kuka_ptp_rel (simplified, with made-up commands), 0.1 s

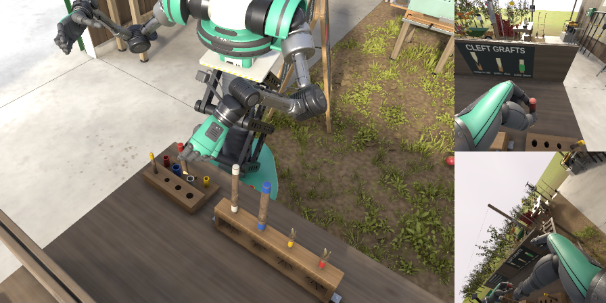R joints 14 42 27 124 -95 55 -103, 490 -270 424, 35 94 4, 93 -34 -10, 96, tips 15 -12 123, 21 106 124, 4 106 125, -13 107 122, -28 104 102. L joints 60 34 -25 90 55 -77 51, 642 170 278, 10 -60 -80, -98 -20 3, 3, tips 15 -35 124, 16 -60 125, 7 -45 63, -10 -43 56, -22 -42 51. Torso joints 254. Base. Camera 1144 567 953, -61 -32 -73, -47 88 0

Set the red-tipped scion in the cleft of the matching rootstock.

L: PTP_REL {A1 1.32, A2 0.81, A3 0.54, A4 -0.94, A5 -1.58, A6 -1.03, A7 1.97}
L: GRIP(0.0)
